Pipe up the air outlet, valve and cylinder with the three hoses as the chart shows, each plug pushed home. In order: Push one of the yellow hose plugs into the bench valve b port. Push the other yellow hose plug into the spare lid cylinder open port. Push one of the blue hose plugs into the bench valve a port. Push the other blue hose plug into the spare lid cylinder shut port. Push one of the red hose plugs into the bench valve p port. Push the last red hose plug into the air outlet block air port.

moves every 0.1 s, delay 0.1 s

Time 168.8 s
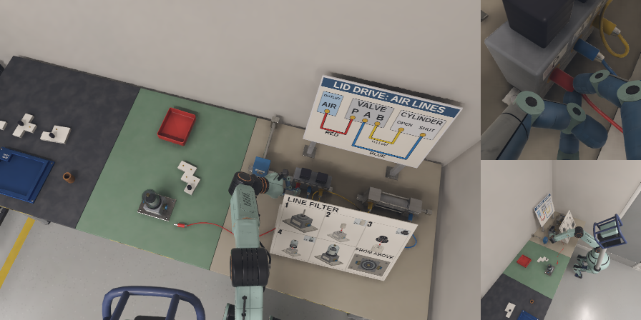C566 R547836370582554517499532405030t500529601i510517644m492519644e501757287

R504503504
R503504497
R503504492
R502504490
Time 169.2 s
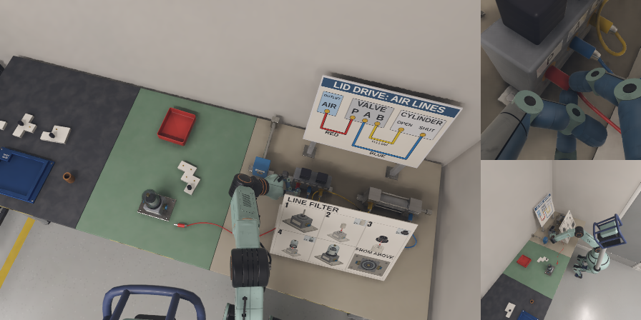C566 R547837368582554518500532405022t500529602i510510644m491511644e501756286

R501503493
Rt500500501i482497490m517497491
Rt500500499i482500490m517500492
Ri482500490
Ri500502499m500502498
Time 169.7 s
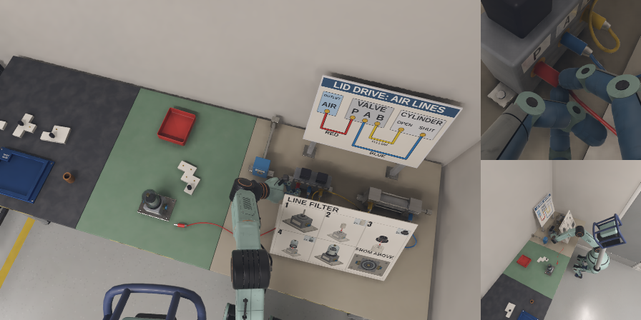C566 R548838366582554519500533406016t500529601i509502642m491504643e501754284

Ri509505499m492505499
Rt500500501m492505499
Ri508505498m491504498
Rt500500501i505504503m496502502
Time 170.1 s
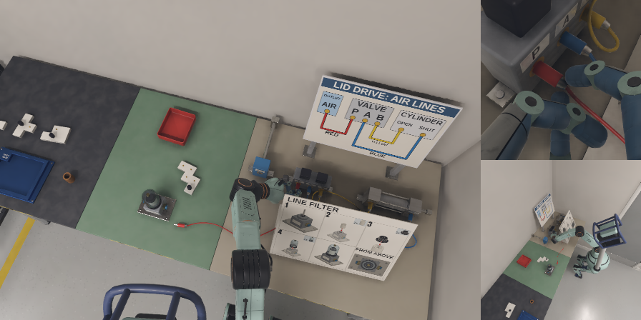C566 R548838366582554519500533405027t500529602i517506641m483508641e501754284

Ri500502504m500501504
Ri496500503m505499503
Ri496500503m503499503
hold
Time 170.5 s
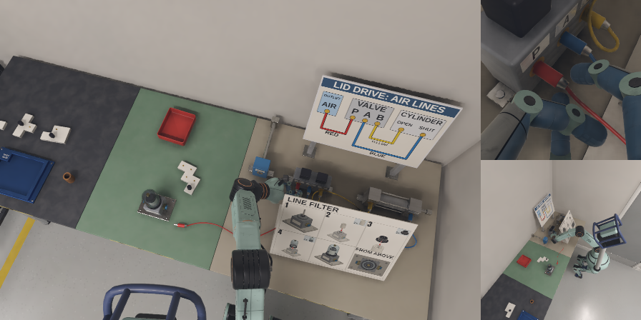C566 R548838366582554519500533405027t500529602i516508645m485509645e501754284

hold
hold
R493495501m501500500
R485489502
R477482503500496500500
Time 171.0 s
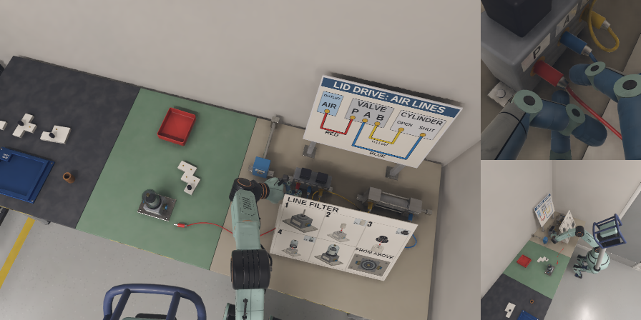C566 R547837366582554519500533405027t500529602i515509646m485509646e501753284

R472477503501492500500
R469475502503486500500
R469476500503480501500
R471480497503478504500
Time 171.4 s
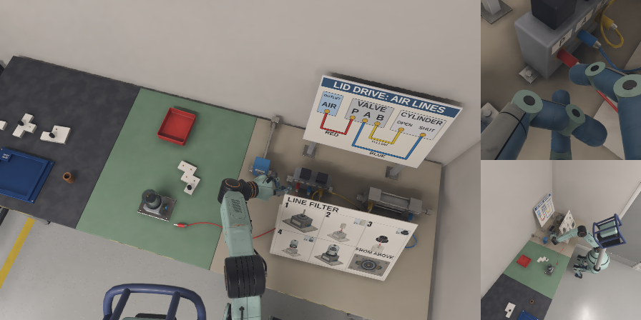C566 R535828368579553530512535407026t500529602i515509646m485509646e497747277

R473485495503477506500
R474490493502478507500
R475493492501478509500
R475495490501479510500
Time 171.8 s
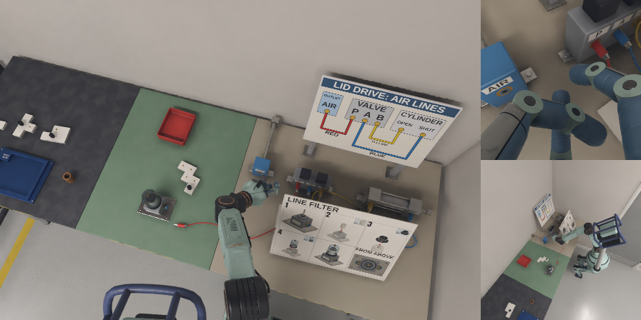C566 R522821366560556557540541418026t500529602i515509646m485509646e498734262

R475497488500480511500
R474499488499480512500
R475500489498480512500
R475500489498480512500
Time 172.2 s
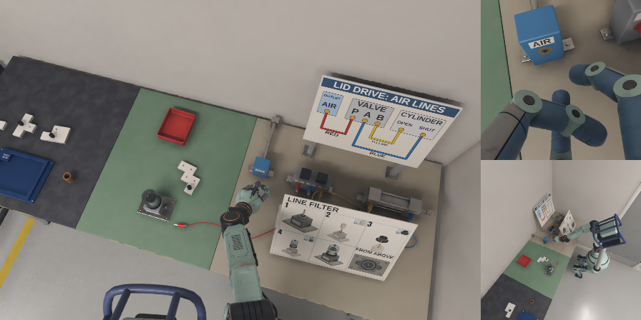C566 R508819362527563573558550435026t500529602i515508646m485509646e502726247

R474499490497481513500
R474500491496481512500
R474500491497481512500
R474500492497481512500
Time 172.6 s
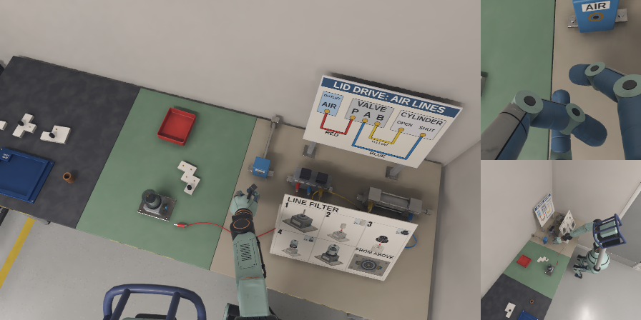C566 R495819357494568573565558451026t500529602i515508646m485509646e504724242

R475501492496482511500
R475502492495482510500
R474503491495481509500
R474505489495481509500
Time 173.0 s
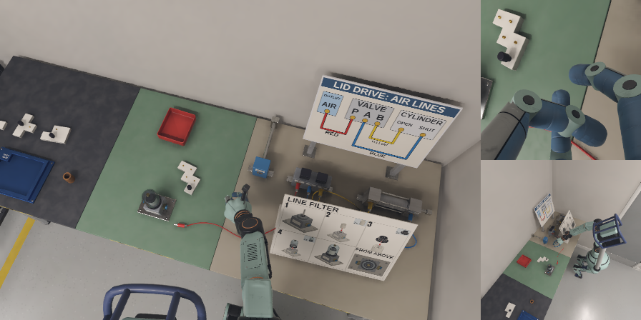C566 R484819353467569565567565464026t500529602i515508646m485509646e505725243

R475507488494481509500
R474510485494481508500
R475512483494481507500
R475515481493481507500
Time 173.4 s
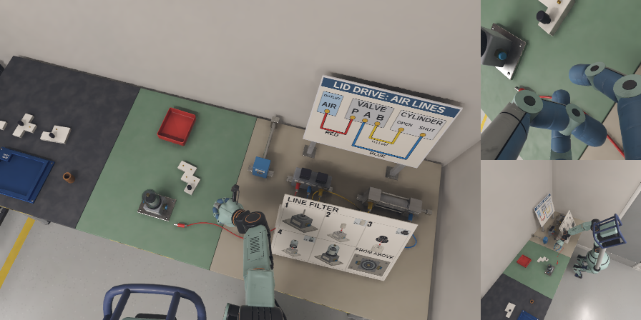C566 R470823345441568543567571479026t500529602i515508646m485509646e506728251

R477517480492481506500
R480517480493484505500
R484515483494488503500
R488512487495491502500
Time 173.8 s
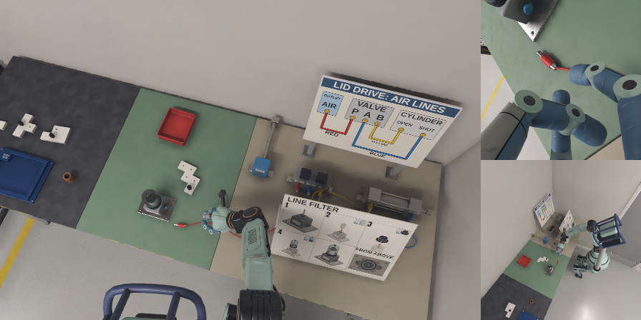C566 R460830336428566519565575489026t500529602i515508646m485509646e505732259

R492510491497494502500
R496506496499497501500
R499502499
hold
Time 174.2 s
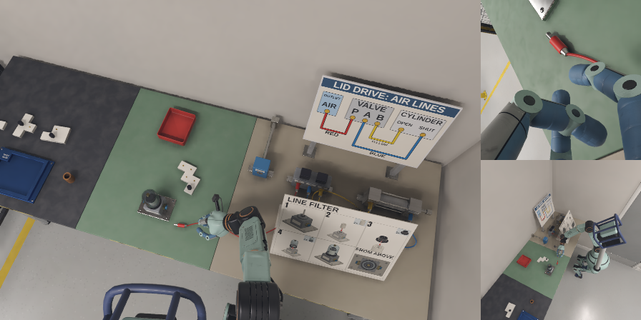C566 R457834332425566511565575491026t500529602i515508646m485509646e505734261

hold
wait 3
R500500501
hold
hold
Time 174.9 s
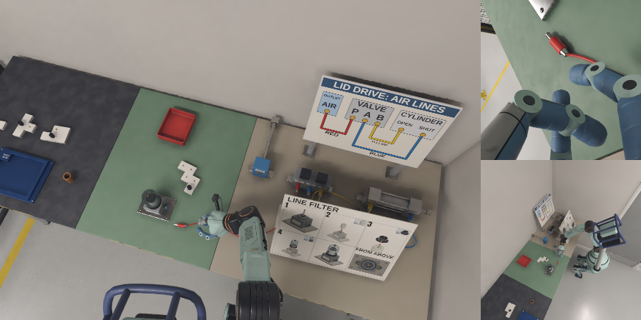C566 R457834333425566511565575491026t500529602i515508646m485509646e505734262

hold
R492501501
R482504503
R476508504
R474512504
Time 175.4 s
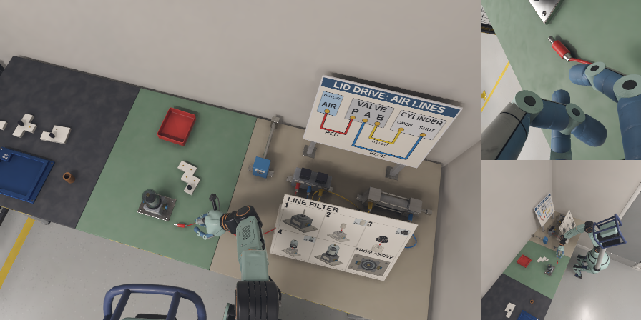C566 R453834333425566511565575491026t500529602i515508646m485509646e504735263

R478518503
R485522502
R492521501
R497518500
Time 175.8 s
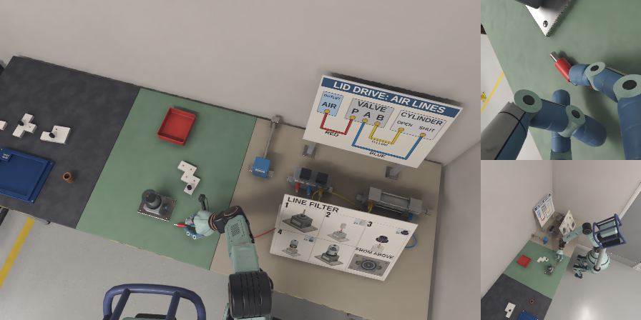C566 R443843335425566511565575491026t500529602i515508646m485509646e500740270

R500513500
R501510500m499502501
Ri501508503m499508503
Ri501516505m498515505
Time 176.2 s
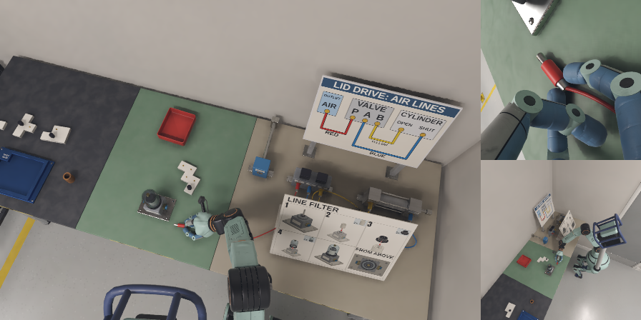C566 R443847335425565511565576491023t500529602i514502644m486502644e500741271

R498506500i503520505m498520505
Ri506522505m496521505
Rt500500499i490510501m511509501
Ri478498488m522498488
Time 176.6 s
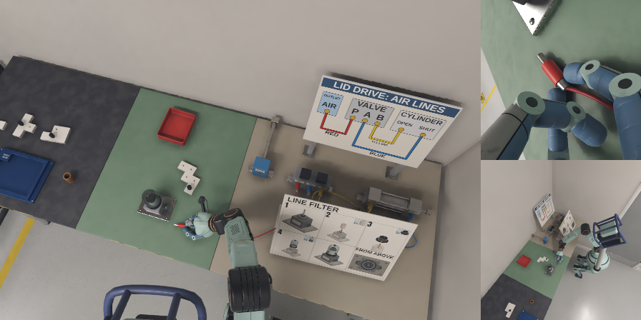C566 R443846335425565511564576491023t500529602i514504646m486504646e500741271

Ri478498488
Rt500500501i483501491m516501491
Ri485504494m515504494
Ri486505495
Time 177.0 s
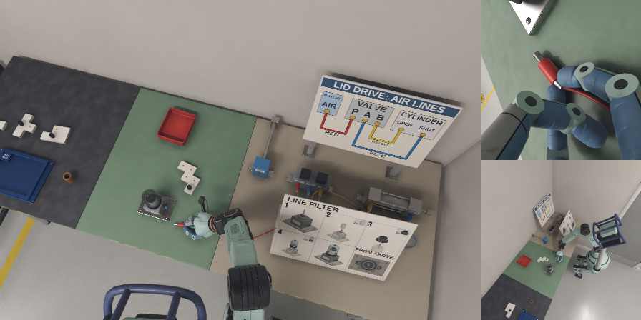C566 R443847335425565511565576491016t500529602i510500643m491500642e500741272

hold
hold
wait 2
R501494502499502500500
R505485506498505500500
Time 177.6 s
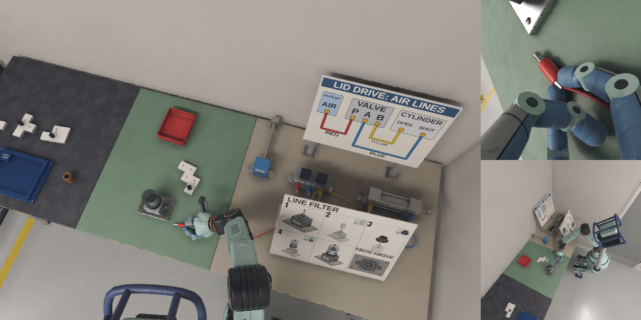C566 R443847335425565511565576491016t500529602i510501643m491501643e500741271

R513476512498510501500
R520471516497515501500i483498491m516498491
R525470518497519502500i482497490m517498490
R528471518497521502500i481497489m518498489
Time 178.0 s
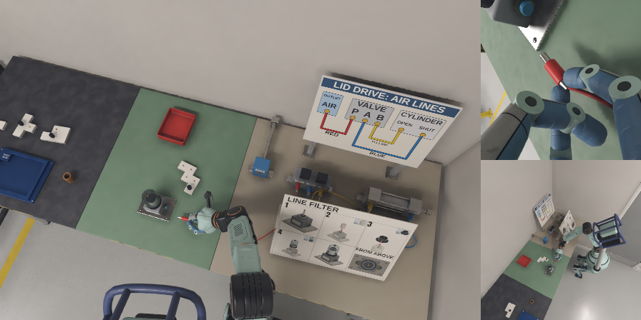C566 R448838340427565520562576479018t500529602i510506645m491505644e502737266

R529473516497521501500m519498489
R529474514497522501500
R529478513498522500500t500500499
R529483512499522499500
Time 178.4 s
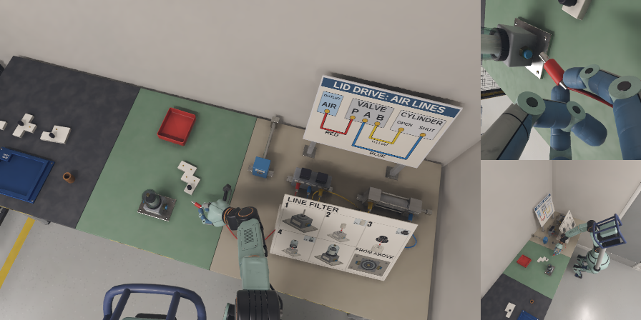C566 R462826348435565540549576457017t500529602i510505645m492504644e504730255

R528490512499522497500
R526496512499522495500
R524502513500522493500
R523506514501521493500
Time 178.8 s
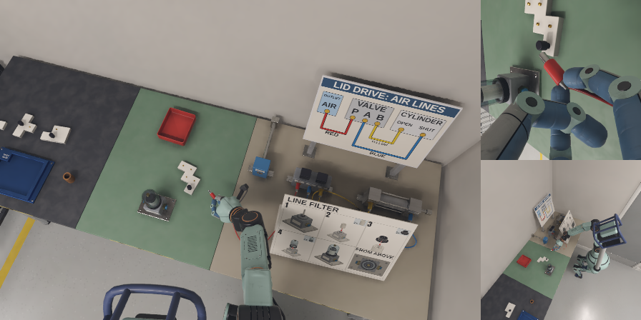C566 R475821353453568557534573441017t500529601i510505645m492504644e505727248

R523508514501520493500
R524510514501521492500
R524512513501522491500
R526513512502522491500
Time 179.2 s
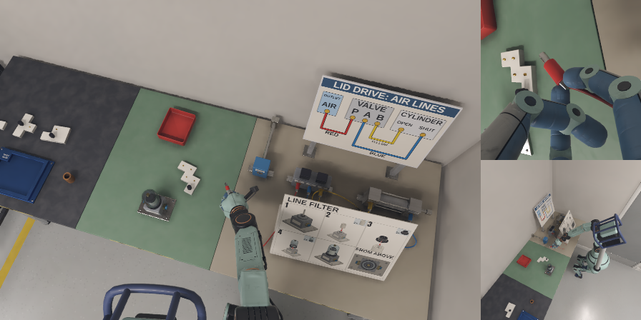C566 R488825360485570569520571432017t500529601i510505645m492504644e503727250

R527513512503523491500
R529514511504524491500
R526514508504522491500
R522513505503520492500
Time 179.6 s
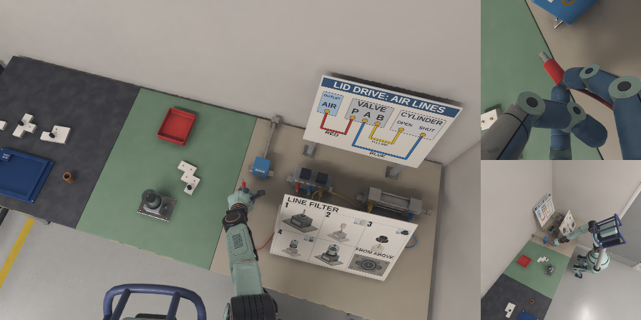C566 R501830365518567572505572431017t500529601i510505645m492504644e501731257

R515512503503514494500
R510511502502509496500
R505507502501504498500
hold
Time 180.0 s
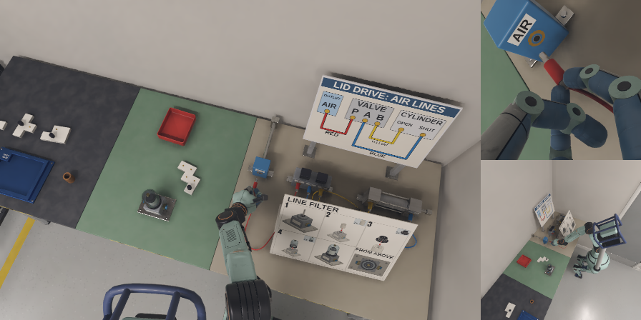C566 R508835366536563569497575433017t500529601i510505645m492504644e499735263

hold
hold
hold
hold
R502502507499499500500
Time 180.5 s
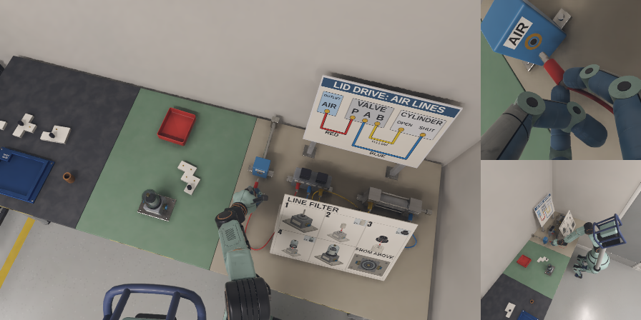C566 R508835366536563569497575434017t500529601i510505645m492504644e499735263

R505503513499498500500
R505503513
R503502509
R501501504
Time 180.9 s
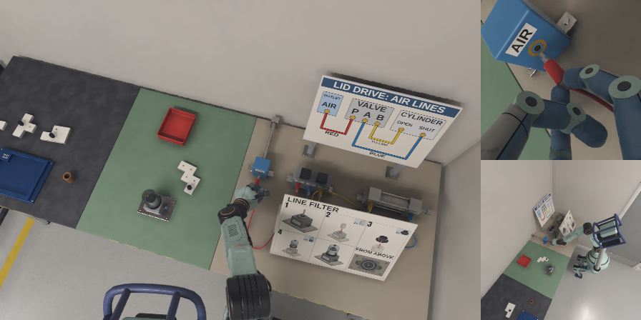C566 R510836371535563569498574433017t500529601i510505645m492504644e499737266

hold
R500500500
hold
hold
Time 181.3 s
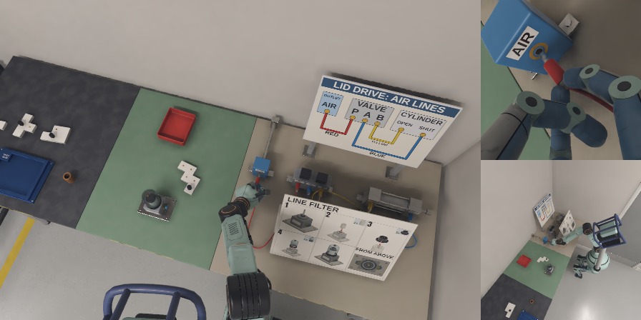C566 R510837372535563569498574433017t500528601i510505645m492504644e499737267

R500499501499500501500
R501499503
R501499504
R501500505
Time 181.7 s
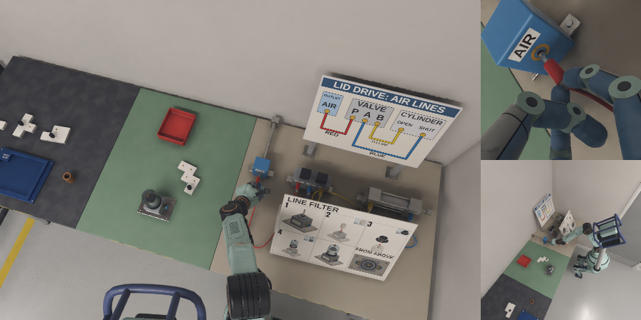C566 R510836372535564568498573432017t500529601i510505645m492504644e499737267

R502500505
R502500504
R501500503
hold
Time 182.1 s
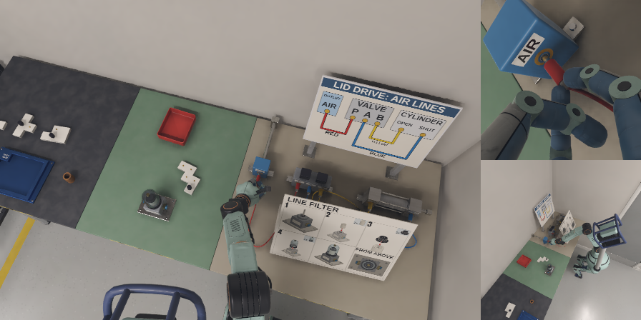C566 R511836374535564568498573432018t500529601i511506645m492505644e499738268

hold
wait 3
R501499504
R502499506
R502499509
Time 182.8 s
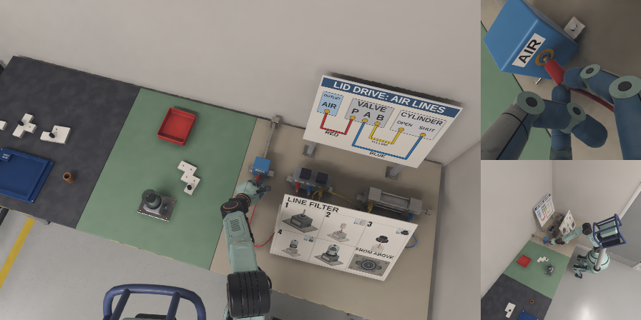C566 R511836375535564568498573432018t500529601i511506645m492506644e499738268

R503499511
R503498512
R504497513
R505498515t500500501
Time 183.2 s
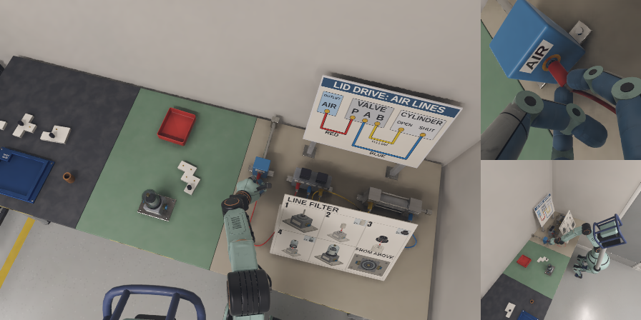C566 R511835377535565568498573432021t500529601i510510645m491509644e499739269

R505499517t500500499
R505498515
R505499516
R505500516
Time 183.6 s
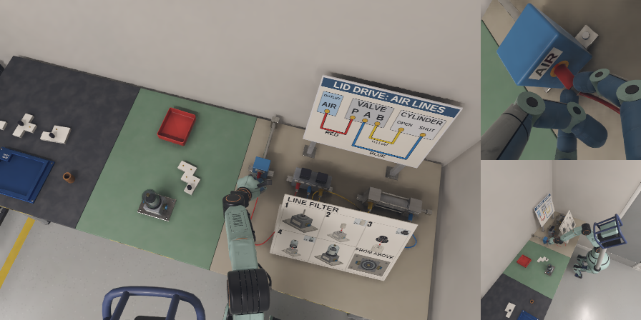C566 R511834379534565567497573431029t500529601i511517645m492516644e500740270

R505501514t500500501
R504503508
R503505502
R501505496
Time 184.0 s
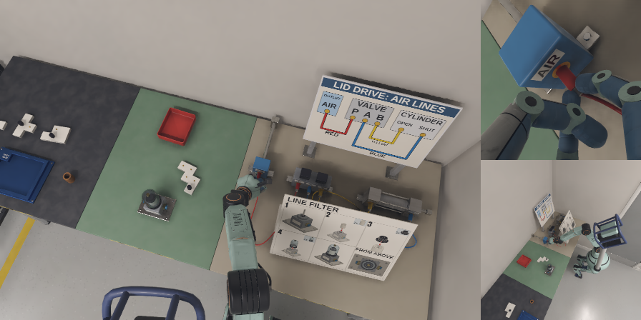C566 R511834379534565567497572431029t500529601i511517645m492516644e500740270

R500504493
R500503495t500500501i482493490m519494489
Ri482497491m519498490
Ri482499491
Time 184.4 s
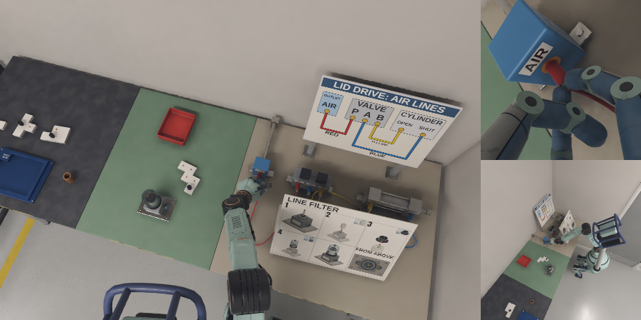C566 R511836377535564568498573432018t500529602i510507644m491506644e500739269

Rt500500499
Ri500501498m501502498
Ri509505499m492505499
Rt500500501m492505499
Ri509505499m492505498
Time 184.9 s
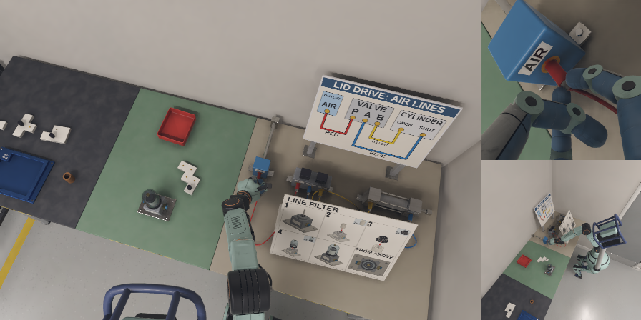C566 R511836377535564568498574432022t500529601i512508643m489507643e500739269

Ri502500502m496502502
Ri498498503m500499503
Rt500499499i495497503m503497503
Rt500499498i496497501m503497502
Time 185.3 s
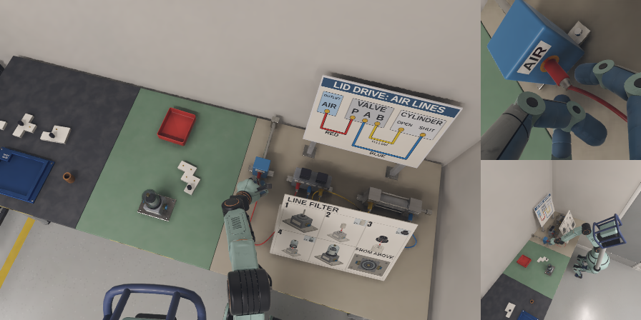C566 R511836377535564568498573432032t500529602i519511645m482511644e500739269

Ri498498501
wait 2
Rt500501501
Rt500501502
R499499500
R497492499t500500501
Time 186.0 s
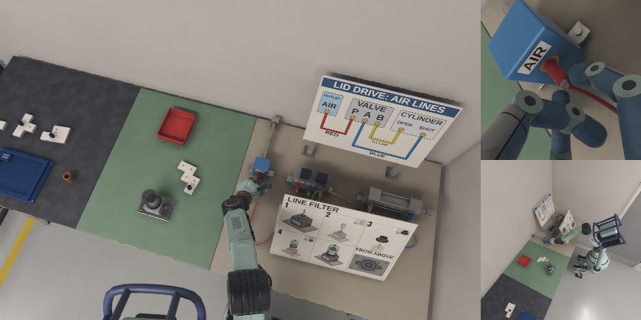C566 R511836377535564568498573432026t500528602i515509647m485509646e500739269

R494483496
R487474491500500499500
R481468486
R476463483
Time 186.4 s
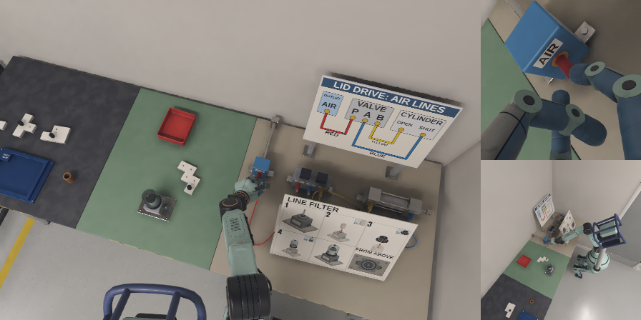C566 R507827374535564569499574432026t500528602i515509647m485509646e498734262

R472461482501501500500
R470460482
R470461483
R474464484499500500500
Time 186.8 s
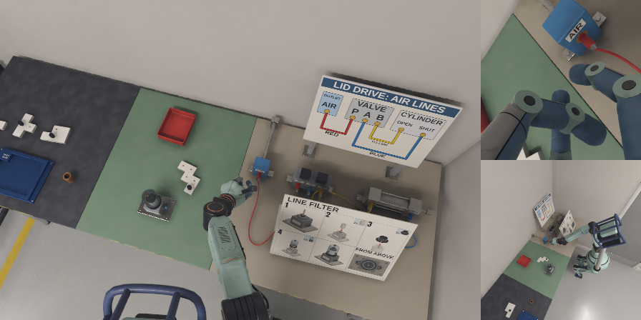C566 R496812367536563569498574433026t500528603i515509647m485509646e497729253

R479470486
R485479489
R490487491499499500500
R495494495
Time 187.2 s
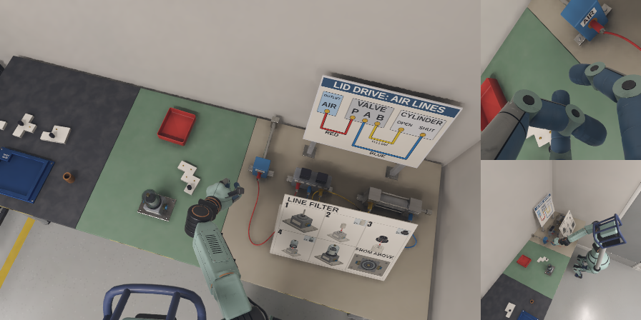C566 R487799360535564569498574433026t500528602i515509647m485509646e498725245

hold
hold
R500500501t500496511i510506500m490506501
Rt500484527i512507500m488507501
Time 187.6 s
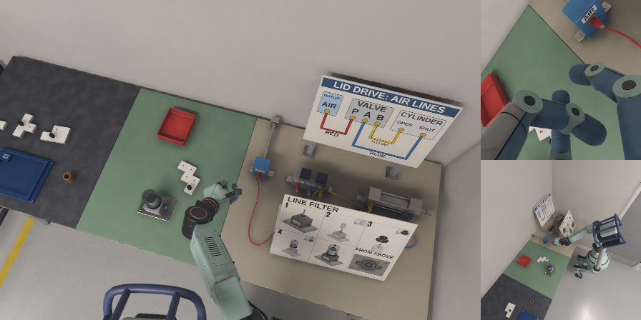C566 R485798359535564568499573432026t500528602i515509647m485509646e498725244

Rt500479530i520512505m480512505
Rt500480519i520512503m480512503
Rt500478515i520512502m480512502
Rt500470516i520511499m479512499
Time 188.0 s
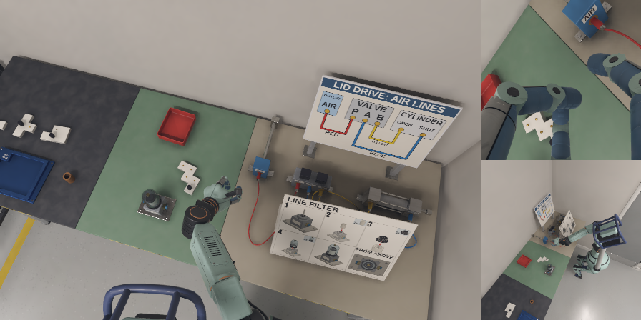C566 R485798359535564568499573432045t500506634i537521651m463521650e498725244

Rt500467515i519511498m480511498
Rt500471509i517510496m483510496
Rt500478503
Rt500476501
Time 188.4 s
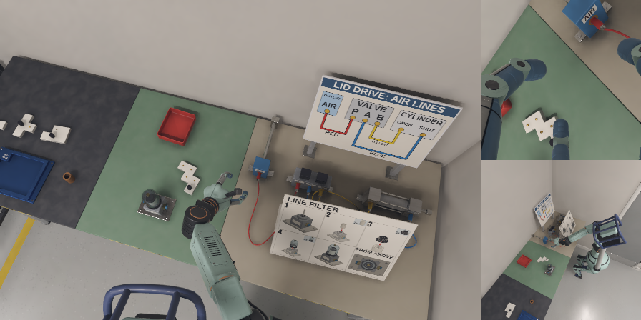C566 R485798359535564568499573432091t500472651i557533649m443533649e498725244

Rt500474498
Rt500472497
Rt500476495
hold
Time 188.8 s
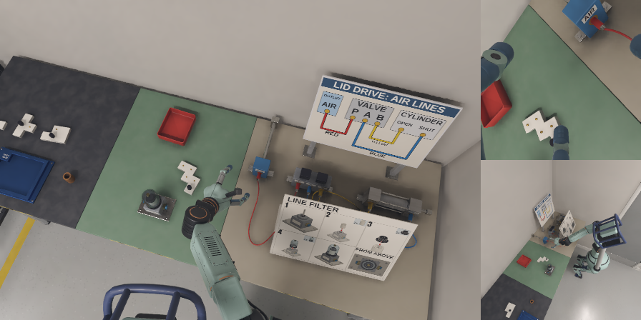C566 R485798359535564568499573432123t500436650i563536647m437536646e498725244

Rt500494498
Rt500500499
hold
hold
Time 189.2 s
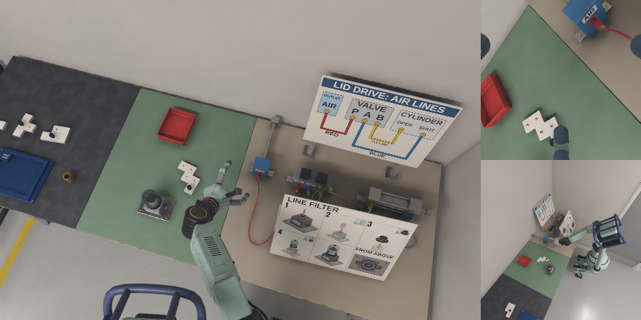C566 R485798359535564568499573432130t500427647i563536647m437536646e498725244

hold
hold
hold
hold
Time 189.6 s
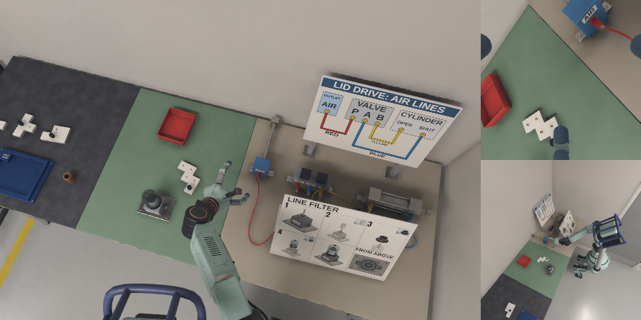C566 R485798359535564568499573432129t500428647i563536647m437536646e498725244

hold
hold
hold
hold
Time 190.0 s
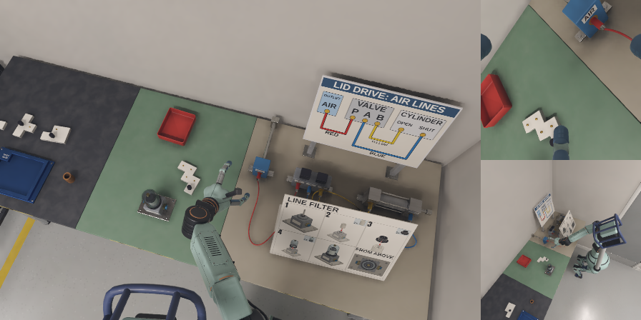C566 R485798359535564568499573432129t500428647i563536647m437536646e498725244

done
